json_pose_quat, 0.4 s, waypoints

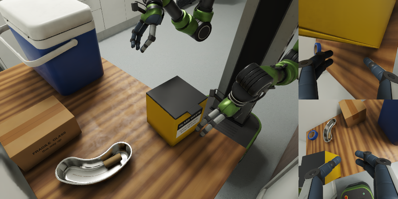R 541 -246 251, 63 4 -78, -22 -95 -22, 34, tips 0 -26 145, 12 25 146, -12 25 147. L 558 86 59, 69 -25 -68, -71 -3 -70, 74, tips 0 46 145, 12 -45 146, -12 -45 146. Camera 975 225 632, -49 -49 -72, -69 72 -2
{"right": {"position": [0.541, -0.246, 0.251], "rotation": [0.070, -0.932, 0.141, -0.328], "gripper": 0.034, "thumb": [0.000, -0.026, 0.145], "index": [0.012, 0.025, 0.146], "middle": [-0.012, 0.025, 0.147]}, "left": {"position": [0.558, 0.086, 0.059], "rotation": [0.180, -0.625, 0.671, -0.355], "gripper": 0.074, "thumb": [0.000, 0.046, 0.145], "index": [0.012, -0.045, 0.146], "middle": [-0.012, -0.045, 0.146]}}

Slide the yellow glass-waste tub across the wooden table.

{"right": {"position": [0.541, -0.245, 0.251], "rotation": [0.070, -0.932, 0.141, -0.327], "middle": [-0.012, 0.024, 0.147]}, "left": {"gripper": 0.075, "thumb": [0.000, 0.047, 0.145]}}
